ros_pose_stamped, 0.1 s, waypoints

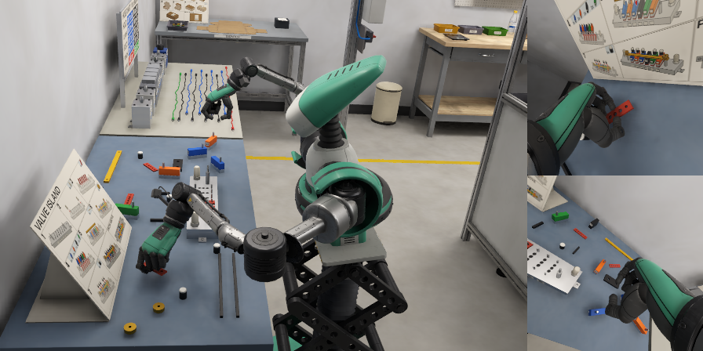R 375 -421 224, 0 1 -100, 100 0 0, 12, tips 17 27 106, 17 66 108, 6 43 74, -10 40 66, -21 40 59. L 542 202 26, 0 1 -100, -69 -72 0, 7, tips 18 -31 107, 18 -62 108, 7 -45 63, -10 -42 57, -22 -41 52. Base. Camera 417 1394 897, -11 -89 -44, -99 9 7
right_pose: {position: {x: 0.3754, y: -0.4214, z: 0.2239}, orientation: {x: -0.709, y: -0.705, z: -0.006, w: 0.004}}
right_gripper: {position: 0.0122}
right_thumb: {thumb_x: 0.0171, thumb_y: 0.0274, thumb_z: 0.1064}
right_index: {index_x: 0.0174, index_y: 0.0661, index_z: 0.1075}
right_middle: {middle_x: 0.0064, middle_y: 0.0432, middle_z: 0.0740}
right_ring: {ring_x: -0.0095, ring_y: 0.0401, ring_z: 0.0657}
right_little: {little_x: -0.0213, little_y: 0.0395, little_z: 0.0595}
left_pose: {position: {x: 0.5425, y: 0.2018, z: 0.0256}, orientation: {x: -0.928, y: 0.373, z: 0.004, w: 0.003}}
left_gripper: {position: 0.0072}
left_thumb: {thumb_x: 0.0183, thumb_y: -0.0309, thumb_z: 0.1065}
left_index: {index_x: 0.0180, index_y: -0.0616, index_z: 0.1081}
left_middle: {middle_x: 0.0065, middle_y: -0.0447, middle_z: 0.0629}
left_ring: {ring_x: -0.0104, ring_y: -0.0419, ring_z: 0.0566}
left_little: {little_x: -0.0218, little_y: -0.0414, little_z: 0.0515}
base: {forward: 0.0000, left: 0.0000, turn_left: 0.000}

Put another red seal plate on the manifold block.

right_pose: {position: {x: 0.3755, y: -0.4217, z: 0.2238}, orientation: {x: -0.709, y: -0.705, z: -0.006, w: 0.005}}
right_gripper: {position: 0.0127}
right_thumb: {thumb_x: 0.0171, thumb_y: 0.0275, thumb_z: 0.1063}
right_index: {index_x: 0.0183, index_y: 0.0660, index_z: 0.1076}
right_middle: {middle_x: 0.0064, middle_y: 0.0433, middle_z: 0.0741}
right_ring: {ring_x: -0.0095, ring_y: 0.0394, ring_z: 0.0657}
right_little: {little_x: -0.0211, little_y: 0.0395, little_z: 0.0595}
left_pose: {position: {x: 0.5628, y: 0.1290, z: 0.0336}, orientation: {x: -0.841, y: 0.540, z: 0.001, w: 0.001}}
left_gripper: {position: 0.0000}
left_thumb: {thumb_x: 0.0181, thumb_y: -0.0355, thumb_z: 0.1038}
left_index: {index_x: 0.0189, index_y: -0.0567, index_z: 0.1046}
left_middle: {middle_x: 0.0065, middle_y: -0.0448, middle_z: 0.0628}
left_ring: {ring_x: -0.0097, ring_y: -0.0413, ring_z: 0.0568}
left_little: {little_x: -0.0216, little_y: -0.0418, little_z: 0.0510}
base: {forward: 0.0002, left: 0.0004, turn_left: -0.001}
